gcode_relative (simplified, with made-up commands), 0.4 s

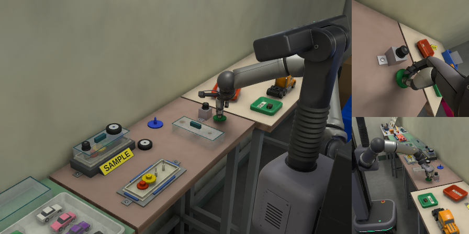R 539 -276 32, 0 0 -100, 69 -72 0, 7, tips 13 28 104, 20 47 105, 5 48 105, -8 36 47. Base. Camera -283 669 712, 65 -58 -49, -66 -75 1

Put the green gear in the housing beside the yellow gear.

G91 G1 X-15.5 Y56.6 Z41.2 A0.1 B-0.1 C10.2 S0.0
